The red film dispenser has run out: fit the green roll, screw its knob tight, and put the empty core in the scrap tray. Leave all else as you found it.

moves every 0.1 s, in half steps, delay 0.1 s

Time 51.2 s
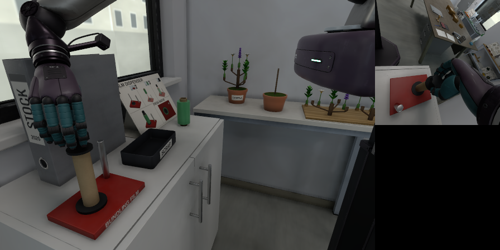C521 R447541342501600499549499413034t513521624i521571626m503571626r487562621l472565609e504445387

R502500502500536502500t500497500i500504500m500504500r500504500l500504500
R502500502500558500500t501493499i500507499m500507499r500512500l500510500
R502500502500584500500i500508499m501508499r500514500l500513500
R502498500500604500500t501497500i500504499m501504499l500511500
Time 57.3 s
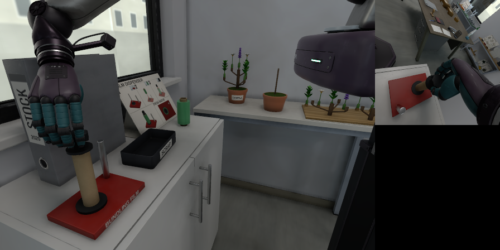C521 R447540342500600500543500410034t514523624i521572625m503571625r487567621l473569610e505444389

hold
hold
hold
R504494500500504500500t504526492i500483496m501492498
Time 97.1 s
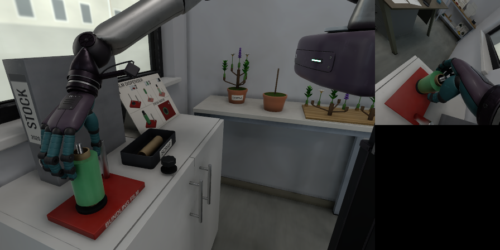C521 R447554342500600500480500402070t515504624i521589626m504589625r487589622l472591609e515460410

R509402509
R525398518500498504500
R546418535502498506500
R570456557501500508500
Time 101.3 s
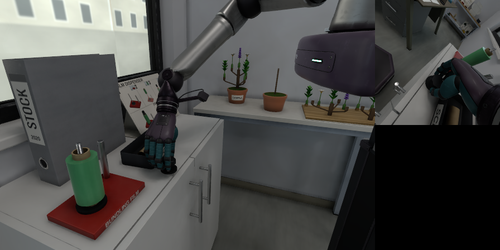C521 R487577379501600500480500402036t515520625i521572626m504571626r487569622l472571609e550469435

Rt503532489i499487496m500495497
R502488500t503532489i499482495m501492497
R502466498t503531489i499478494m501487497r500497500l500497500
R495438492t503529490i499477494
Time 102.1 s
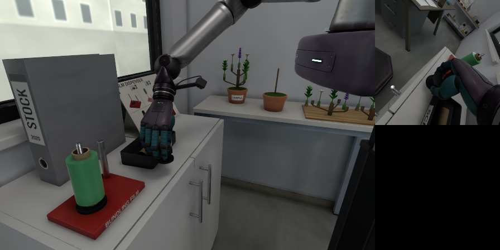C521 R484566376500600500480500402034t515524624i521573626m504573626r487565622l472568610e549461434

R427414429
R425416427
R425416427500502500500
R425414425
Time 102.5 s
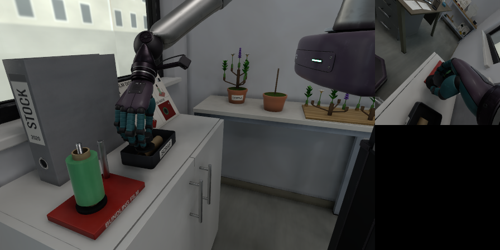C521 R472552366501600500479501402034t515524624i521574626m504573626r487565622l472568610e540453428

R425416425500502500500
R423424423
R421436423
R427452429
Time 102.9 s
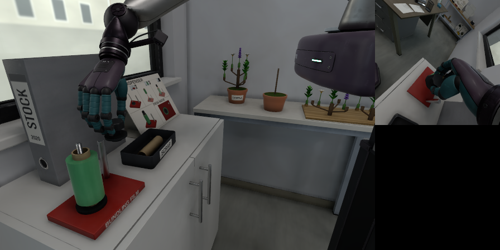C521 R460538354501600501479501402034t515524624i521574626m504573626r487565622l472568610e530446420

R442470444500502502500
R460486461
R477494478
R489498489
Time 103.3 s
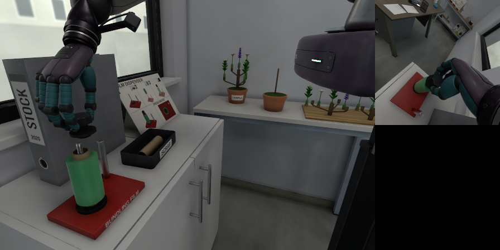C521 R449532344501600501478501402034t515524624i521574626m504573626r487565622l472568610e521445412

hold
R500498498
hold
hold
hold
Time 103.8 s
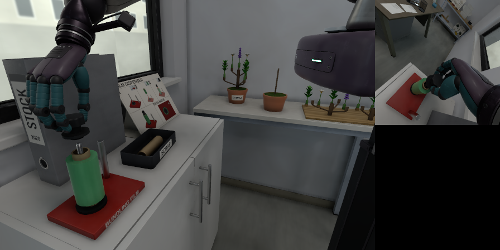C521 R447532342500600500478501403034t515524624i521574626m504573626r487565622l472568610e520445411

hold
R504498502
hold
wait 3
R502506500500494500500
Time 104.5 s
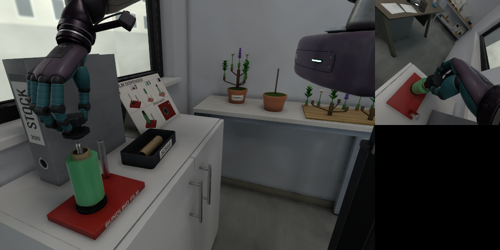C521 R447532342500600500477501403034t515524624i521574626m504573626r487565622l472568610e520445411

R502512500500486500500
R502516500500476500500
R500514500500466500500
R502512500500458500500t502530489m501487495e475546488
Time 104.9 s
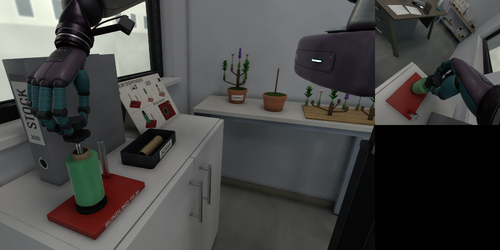C521 R447534342500600501486501401034t515524624i521574626m504573626r487565622l472568610e519447411

R502510500500454500500
R502508500500452500500
R502506502500452500500
R502504500500456500500
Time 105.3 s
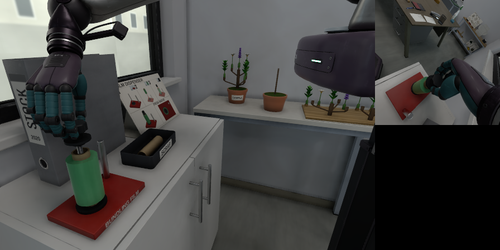C521 R447536343500600501511501401034t515524624i521573626m504572625r487565622l472568610e515454408

R502504500500462500500
R502502500500474500500
hold
hold
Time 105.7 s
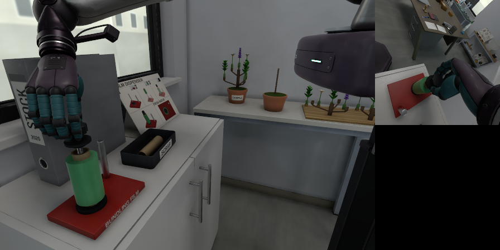C521 R447537342500600500531500405034t515524624i521573626m504572625r487565622l472568610e511458404

hold
hold
R502506500
R502514500
R502520500t504531489i499479494
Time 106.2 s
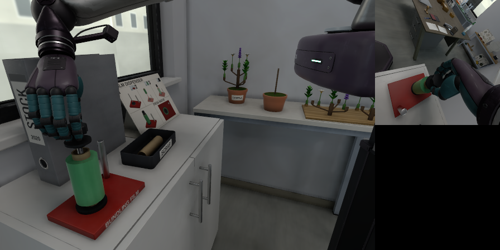C521 R447537342500600500532500405034t515524624i521573626m504572625r487565622l472568610e510458404

R502520500500502500500
R502514500500512500500
R502506500500528500500
R502500500500552500500
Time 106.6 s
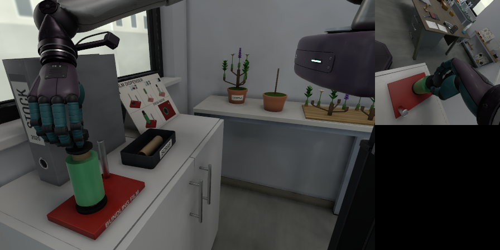C521 R447540342500600501529500404034t515523624i522572625m504572625r487565622l472568610e510460404

R502500500500576500500e541466543
R502500500500602500500
R502500500500620500500
R502500498500630502500
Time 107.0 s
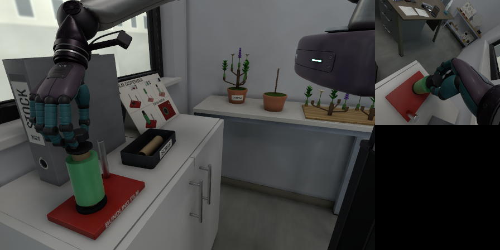C521 R447540342501600501486501401034t515523624i522572625m504572625r487565622l472568610e516454409

R502502498500632502500
R502502498500626502500
R502502500498616502500
R502502500500606502500
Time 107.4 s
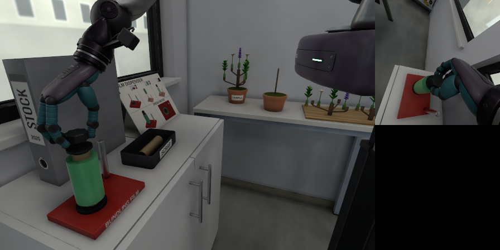C521 R447541342502600500424502435034t514523624i522572625m504572625r487565622l472568610e519431401

R500500502500598502500t506533489i499481495m500489497
R500500502502594502500
R500500504502590500500
R500502502504588500500
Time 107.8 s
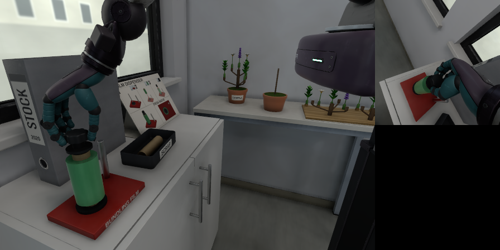C521 R447541342501600498401501485034t514523624i522572625m504572625r487565622l472568610e516413365

R502502502504586500500
R502502502504584500500
R502502502502584500500
R502502500502584500500
